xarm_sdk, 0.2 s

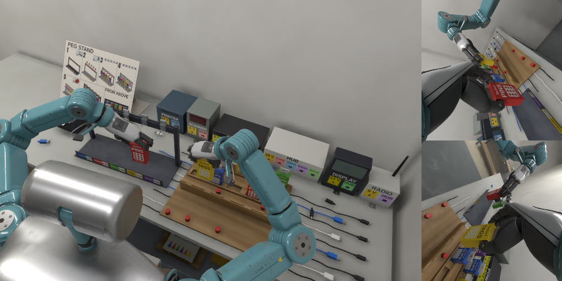R 507 -115 244, 39 6 -92, 0 100 7, 48, tips 15 15 124, 21 77 125, 4 78 125. L 484 116 246, 39 -4 -92, -4 100 -6, 48, tips 16 -16 124, 21 -78 125, 4 -78 125. Base. Camera -79 -332 948, 68 23 -70, 37 -93 5
right.set_servo_cartesian([507.1, -115.3, 244.4, 175.8, 23.2, 178.5])
right.set_gripper_position(422)
right.move_thumb(15.4, 15.0, 124.1)
right.move_index(21.3, 77.3, 125.4)
right.move_middle(4.0, 78.0, 125.3)
left.set_servo_cartesian([484.0, 116.1, 245.9, -176.1, 22.9, -175.9])
left.set_gripper_position(422)
left.move_thumb(15.5, -15.7, 124.2)
left.move_index(21.2, -78.2, 125.3)
left.move_middle(4.3, -78.5, 125.3)
base.move(0.0, 0.0, 0.0)

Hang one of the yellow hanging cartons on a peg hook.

right.set_servo_cartesian([506.0, -115.1, 245.3, 175.8, 23.2, 178.0])
right.set_gripper_position(290)
right.move_thumb(15.3, 22.4, 123.4)
right.move_index(21.1, 72.5, 125.0)
right.move_middle(4.0, 75.5, 125.0)
left.set_servo_cartesian([482.8, 116.4, 246.7, -175.9, 23.0, -176.0])
left.set_gripper_position(293)
left.move_thumb(16.1, -23.7, 123.2)
left.move_index(21.1, -73.2, 124.8)
left.move_middle(4.3, -74.8, 124.3)
base.move(9.9, 42.7, 5.3)
